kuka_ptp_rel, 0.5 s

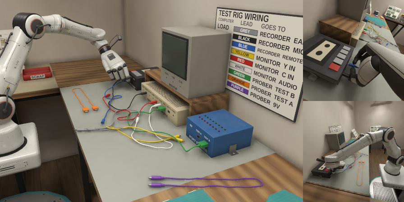R joints -34 31 79 -69 95 113, 684 214 33, 35 2 -94, 2 -100 -2, 6, tips 23 47 155, 26 85 157, 9 64 89, -14 62 80, -31 60 72. Torso joints 355. Base. Camera 223 -1093 519, 39 83 -40, 90 -43 0

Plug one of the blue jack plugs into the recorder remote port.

PTP_REL {A1 -0.79, A2 -1.71, A3 2.94, A4 0.31, A5 0.25, A6 2.09}
GRIP(3.5)
SET_thumb({thumb_x 0.2, thumb_y 1.4, thumb_z -0.1})
SET_index({index_x 0.3, index_y -1.0, index_z -0.4})
SET_middle({middle_x 0.0, middle_y -1.0, middle_z 7.9})
SET_ring({ring_x 0.2, ring_y -2.2, ring_z 4.7})
SET_little({little_x -0.8, little_y -1.0, little_z 4.9})
